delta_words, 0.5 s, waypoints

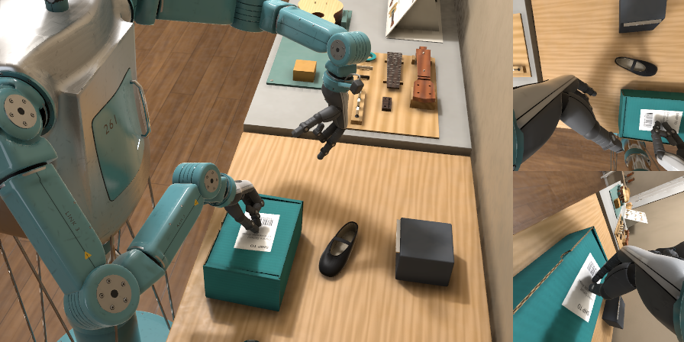R -4 909 968, 45 88 -15, 30 0 95, 0, tips 15 38 124, 16 57 125, 6 44 74. L 114 810 1115, -68 62 -38, -51 -78 -36, 71, tips 15 12 123, 15 -105 124, 7 -43 74. Base. Camera 1801, 0 62 78, 100 0 0

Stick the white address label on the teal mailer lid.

R right 5 down 1 away 38t500500500i500500500m500500500 L up 1 open 1t500500500i500500500m500500500 B500500500
